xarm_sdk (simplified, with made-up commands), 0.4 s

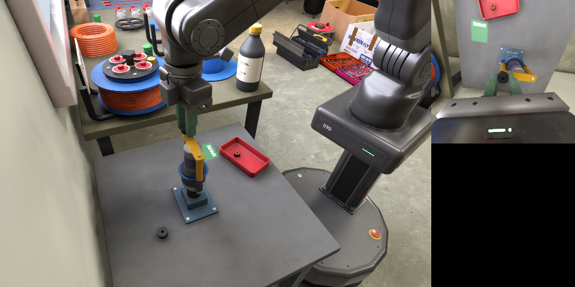R 589 -184 909, 0 0 -100, 1 100 0, 23. Base. Camera 818 179 1265, -47 -55 -69, -78 62 4
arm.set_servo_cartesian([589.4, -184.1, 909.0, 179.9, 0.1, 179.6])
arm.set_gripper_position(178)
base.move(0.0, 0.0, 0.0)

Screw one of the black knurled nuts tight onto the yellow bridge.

arm.set_servo_cartesian([589.2, -184.0, 908.7, 179.8, -0.1, 186.3])
arm.set_gripper_position(279)
base.move(0.1, 0.0, 0.0)
